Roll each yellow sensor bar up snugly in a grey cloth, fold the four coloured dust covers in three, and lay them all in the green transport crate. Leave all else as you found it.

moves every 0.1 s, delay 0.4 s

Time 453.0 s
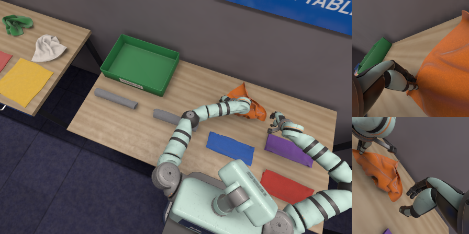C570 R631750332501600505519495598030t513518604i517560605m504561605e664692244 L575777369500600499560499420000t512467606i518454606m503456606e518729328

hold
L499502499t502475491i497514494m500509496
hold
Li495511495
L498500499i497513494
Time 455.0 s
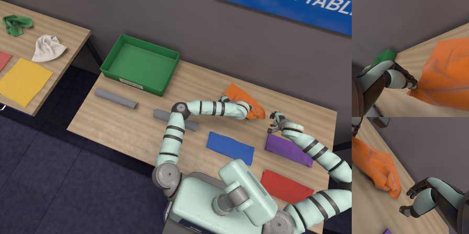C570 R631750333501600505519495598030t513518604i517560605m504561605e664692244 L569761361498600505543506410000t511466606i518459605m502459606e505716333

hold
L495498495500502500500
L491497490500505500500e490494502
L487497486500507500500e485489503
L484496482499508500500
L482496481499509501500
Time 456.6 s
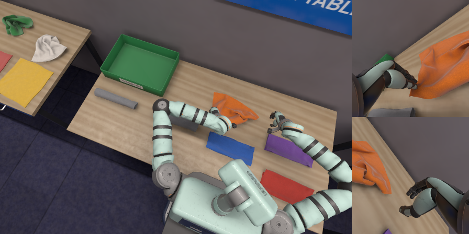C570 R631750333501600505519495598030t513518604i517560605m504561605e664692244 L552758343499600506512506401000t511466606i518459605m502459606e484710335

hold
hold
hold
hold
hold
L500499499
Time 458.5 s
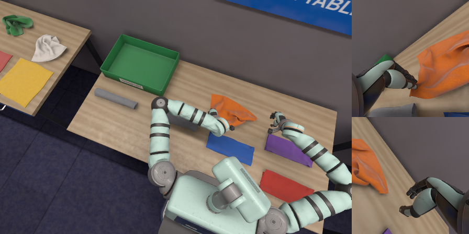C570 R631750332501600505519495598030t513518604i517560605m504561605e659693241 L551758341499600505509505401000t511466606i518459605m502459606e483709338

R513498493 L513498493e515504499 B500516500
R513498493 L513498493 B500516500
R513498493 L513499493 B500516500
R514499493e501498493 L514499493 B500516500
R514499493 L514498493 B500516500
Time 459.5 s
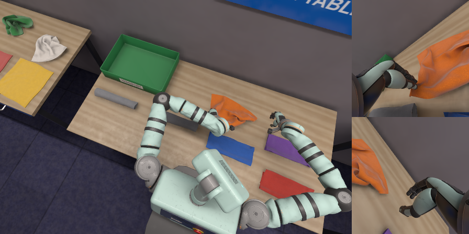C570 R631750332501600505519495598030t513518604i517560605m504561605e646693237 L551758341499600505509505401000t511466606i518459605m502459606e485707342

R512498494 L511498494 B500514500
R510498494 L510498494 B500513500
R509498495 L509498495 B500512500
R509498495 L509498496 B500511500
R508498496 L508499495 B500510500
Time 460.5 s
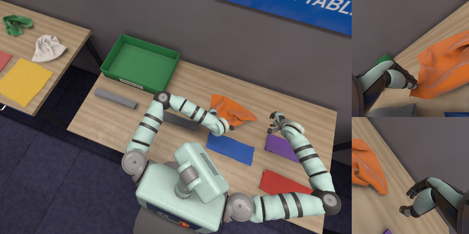C570 R631750333501600505519495598030t513518604i517560605m504561605e634693235 L551758341499600505510505401000t511466606i518459605m502459606e485706343

hold
R499498499 L499499499
hold
hold
hold
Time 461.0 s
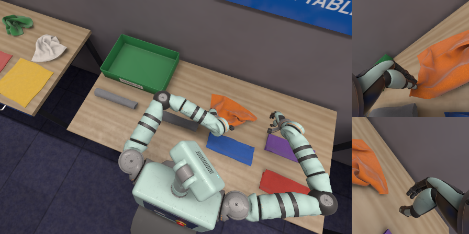C570 R631750333501600505519495598030t513518604i517560605m504561605e633694235 L551758341499600505509505401000t511466606i518459605m502459606e485705343

R493498506500497500500 L498498499500503500500
R488498514500493500500 L498498499500506500500e496502502
R482498522500490500500 L498498500500509499500e494500503
R477498527500487500500 L498498500500511499500
R474498528501485499500 L498498499500511500500
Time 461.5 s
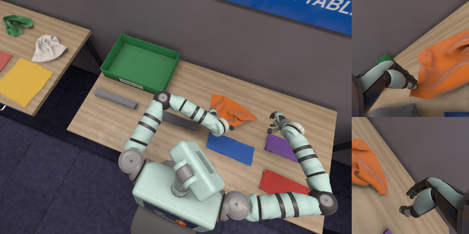C570 R630750334500600505517495598030t513518604i517560605m504561605e632694236 L551758341499600505508505400000t511466606i518459605m502459606e484706343

R473498527501485499500 L498498499500510500500
R473499526500486500500 L498499499500509500500
R472499525500486500500 L498498499500508500500
R470498524501486500500 L499498499500507499500
R470499522501486500500 L498499499500506499500
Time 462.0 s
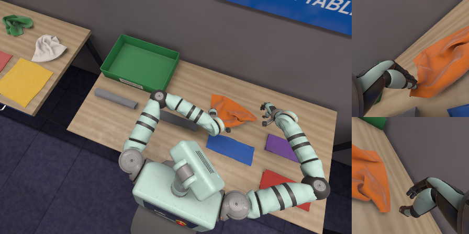C570 R619750347500600505495495600030t513518604i517560605m504561605e631696247 L551758341500600505491505401000t511466606i518459605m502459606e480707345

R469501522500485500500e485509531 L498499499500506500500
R467502521500485499500 L498498499500506500500
R466503521500485499500 L498498500500505500500
R467505520499486499500 L498499500500504500500
R467505518499486499500 L498499499500503500500
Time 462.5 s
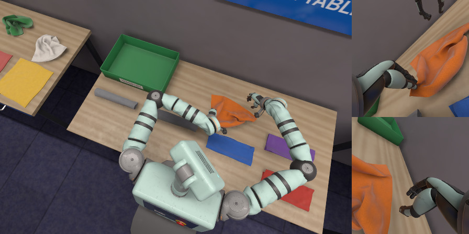C570 R604751361498600504468495595030t513518604i517560605m504561605e626701263 L550758341501600505477505403000t511465606i518459605m502459606e476711347

R467506517499487499500 L498498499500503500500
R467507516500488499500 L499498499
R468509515500488499500
R469514513499489499500
R470518511499490499500
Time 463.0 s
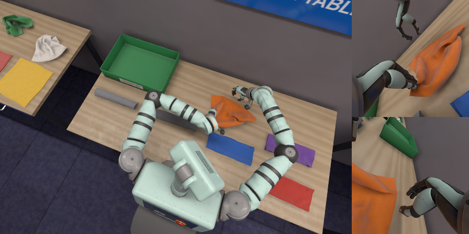C570 R585754373499600501441498580030t513518604i517560605m504561605e613708283 L550758341501600505468505405000t511465606i518459605m502459606e473713348

R476516509499492498500
R483511505500495498500
R490505501
hold
R500498498500500500500
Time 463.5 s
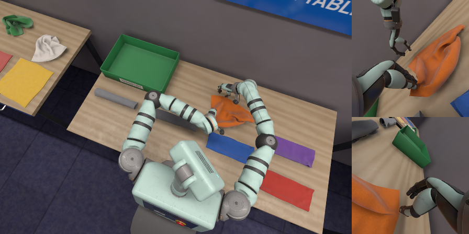C570 R569763381501600499426501567030t513518604i517560605m504561605e598715295 L550758341501600505468505405000t511465606i518459605m502459606e473714348

hold
hold
hold
hold
R500498498
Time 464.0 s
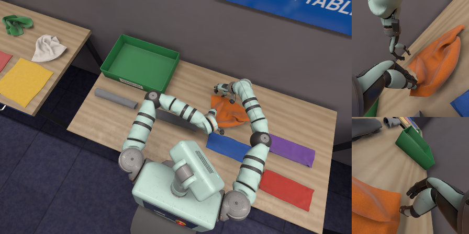C570 R567765382501600499424502565030t513518604i517560605m504561605e596716296 L550758341501600505468505405000t511465606i518459605m502459606e473714348

R500498497
R500498497
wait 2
R496502497500497500500
R493507496500494500500e492505504
R492512495500492500500e491508505
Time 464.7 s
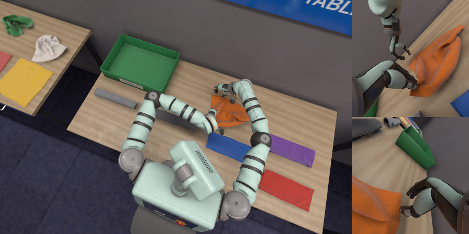C570 R567765381501600499424502565030t513518604i517560605m504561605e596716296 L550758341502600505468505405000t511465606i518459605m502459606e473714348

R491515495500491500500e488512505
R493518495500494500500e489513504
R496518496500497500500
R497515497
R498510498
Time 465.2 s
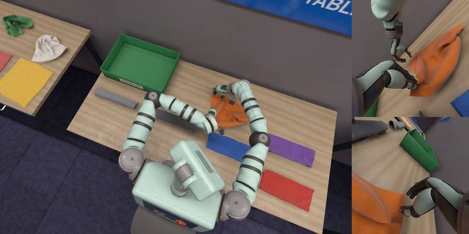C570 R565769380501600499418502558030t513518604i517560605m504561605e594719297 L550758341502600504468505405000t511465606i518459605m502459606e473714348

R499504498
hold
Ri501501500
hold
Rt500503500i500498500m500498500
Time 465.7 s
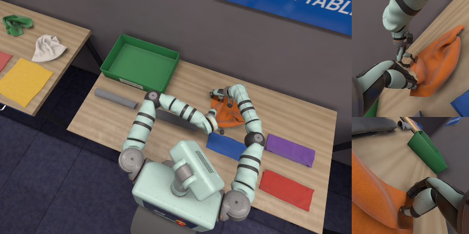C570 R563777380501600499416501554030t513518604i517560605m504560605e592723298 L550758341502600505468505405000t511465606i518459605m502459606e473714348

R499500498t500505500i500496500m500496500
R498501499
R498501499t500504500i500496500m500496500
R498500499t500504500i500496500m500496500
R498501499t500504500i500496500
R498501499t500504500i500496500m500496500
Rt500504500i500496500m500496500
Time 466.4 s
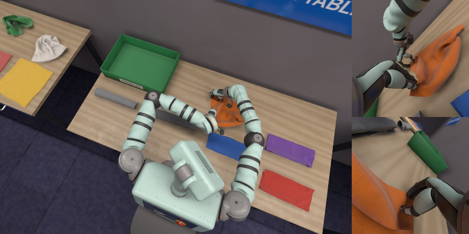C570 R562778380501600499416501554022t513522604i518557605m504557605e591723298 L550758341502600505468505405000t511465606i518459605m502459606e473714348

R499501499t500504500m500496501
Rt500504500i500496501m500496501
R499501498t499505500m500496501
Rt500505500i500496500m500495500
Rt500505500i500494500m500495500
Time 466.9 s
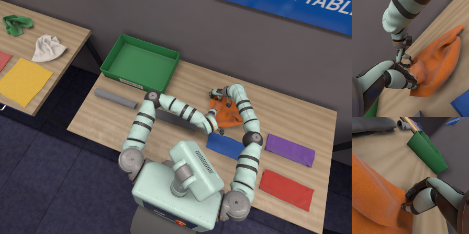C570 R561778380501600499416501554013t513526605i517552605m504552605e590723299 L550758341502600505468505405000t511465606i518459605m502459606e473714348

Rt500506500i500494500m500495500
Rt500506500i500494499m500495500
R501501498t500507500i500493498m500494500
Rt500508499i500495499m500497500
Rt501512496i499492497m500497498
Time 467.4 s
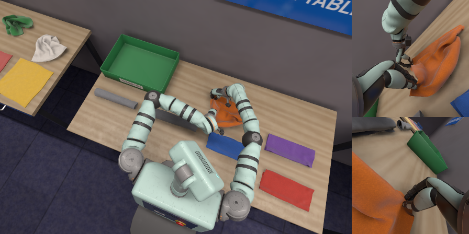C570 R561777381501600499416501554001t513532605i517546606m504545605e589723299 L550758341502600505468505405000t511465606i518459605m502459606e473714348

R500501497t502520493i499488495m500494497
Rt503522492i498487494m500493497
hold
Rt503520492i496490495
R499499498
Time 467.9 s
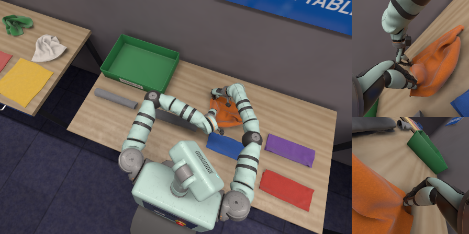C570 R561777381501600499416502554000t512535606i518540605m504540605e589723299 L550758341502600505468505405000t511465606i518459605m502459606e473714348

R500494498501501500500t504519492 L498497500
R500487497501502500500 L497496501501501500500
R500479496501504501500 L496494503
R500475495501506502500 L495493504501502500500
R502474495501507501500 L494491505
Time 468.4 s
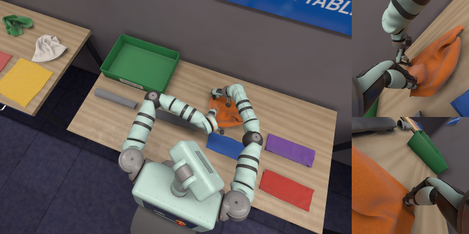C570 R561777380501600499416502554000t511540604i519538604m502538605e591723298 L550758341502600504468505405000t511465606i518459605m502459606e473713348

R503474494501509501500t502497500i499503501m501503500 L492490507500502500500
R505475493501511501500 L491488508
R507476492501512502500t502497500m501503500 L490487510500502500500
R509476491501514502500e517480488 L489485511e484502503
R509477490502514502500t501499500e516478487 L489485510500502500500
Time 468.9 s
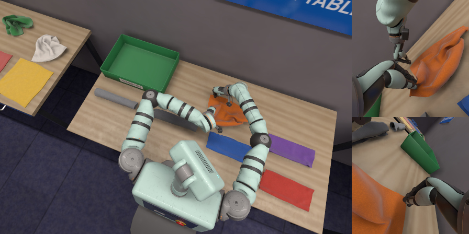C570 R562766379500600501422499563000t511540604i519538604m502538605e600715294 L547755344502600506465506406000t511465606i518459605m502459606e469712349

R508482491501512501500t501500500i500499500 L490487508
R506487493500509501500 L492490506500501500500
R502493496500505501500i501500500 L496494503
hold
Rt501499499m499501500
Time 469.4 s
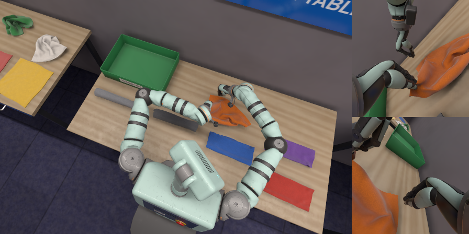C570 R566755376498600504438495579000t511538604i518542605m503541605e608706288 L543749349502600505462506408000t511465606i518459605m502458606e462711350

Rt500497500i501502501m499501501
Rt500498500
Rt500500499i500501500m500501500
hold
Rt500502499i500499499m500500499
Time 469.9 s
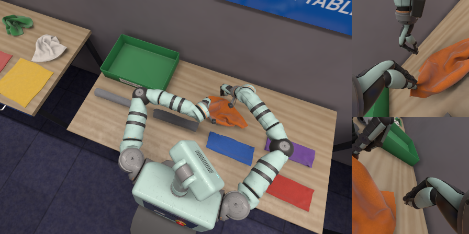C570 R568752374497600505446494584000t511538603i519541605m503542605e610702286 L541746351502600505461506408000t511465606i518459605m502458606e459710351

R499500500500499500500t500501500i500499500
R497503502500496499500t500493501i501505501m499505501
R494507505500493499500t500483502i501515502m500515501
R492511508500490500500t500478501i501518501m499518501
R491515508500488499500i499518500m501513500
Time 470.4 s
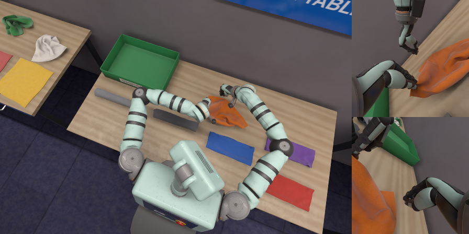C570 R568752374497600505445495584000t511538602i519542605m502543605e610702286 L541746351502600505461506408000t511465606i518459605m502458606e459710351

R490516507500487499500t501490500i499511498m501508499
R490517506500488499500t501496500i498505498
R491518504500489499500
R491518502500489499500t501500500m501501500
R491519501500490500500t501501501i499499500m501500500
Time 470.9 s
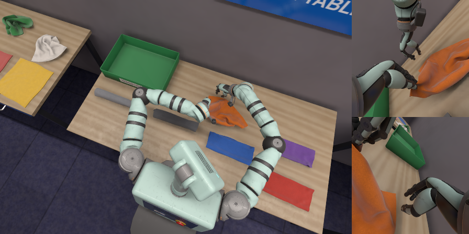C570 R564759378498600503431496573029t511518604i520559607m502559606e603712292 L541746351502600505461506408000t511465606i518459605m502458606e459710351

R492519500500492500500
R494519499500495499500
R497517498500498499500
R499514497
R499509497
